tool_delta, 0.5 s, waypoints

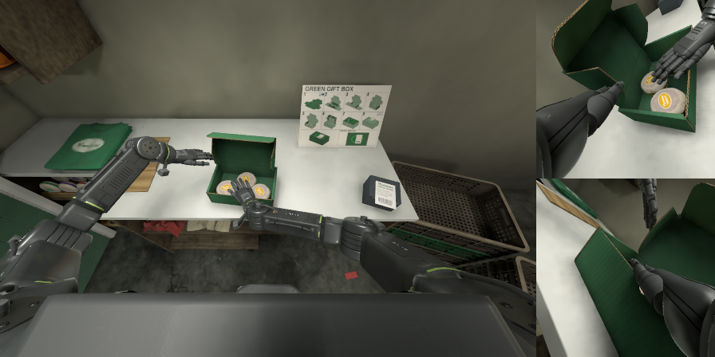R -111 669 357, -17 94 30, -43 -35 83, 22, tips 45 90 59, 22 120 81, 4 129 85, -15 121 82, -34 103 72. L -285 556 426, -1 100 0, -76 -1 -65, 25, tips 47 -87 63, 21 -120 82, 3 -129 86, -15 -121 83, -34 -103 71. Base. Head 0 55. Camera 1522, 0 82 57, 100 0 0

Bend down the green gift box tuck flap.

R499497508501498499504t503496505i500501500m500500500r500500500l501500500 L522420497501501467500t500500500i501500501m500500500r500499498l501500500 B500500500
